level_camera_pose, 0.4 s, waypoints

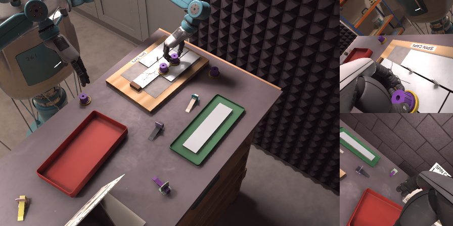R -339 880 867, 0 100 0, 69 0 -73, 96, tips 15 -12 123, 21 106 124, 4 106 125. L -17 1066 1127, 0 100 1, 87 -1 49, 20, tips 16 -29 124, 24 -64 125, 6 -65 125. Base. Camera 1130, -3 79 62, 100 3 0
R415720467500600500569500427096t500500500i500500500m500500500 L496766532500600501587499549020t500500500i500500500m500500500 B500500500

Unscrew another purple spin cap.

L496766532500600501520499598006t501480493i498509497m499509497
